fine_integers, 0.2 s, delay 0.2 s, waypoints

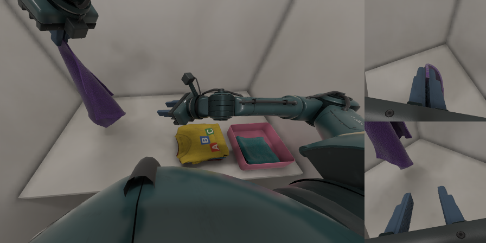R 428 -37 1027, 62 63 -47, 71 -70 0, 40. L 535 200 1230, 45 66 -61, 74 -65 -16, 3. Base. Head -14 50. Camera 104 -19 1334, 62 -16 -77, -24 -97 0
42836,-3651,102693,-22058,-9289,-13315,4009,53506,20014,123007,-22689,-9153,-10014,276,0,0,0,-2455,8727

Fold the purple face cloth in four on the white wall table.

42812,-3559,102675,-22057,-9295,-13316,4009,53445,20085,122971,-22712,-9162,-10012,0,-1,-5,0,-2454,8727
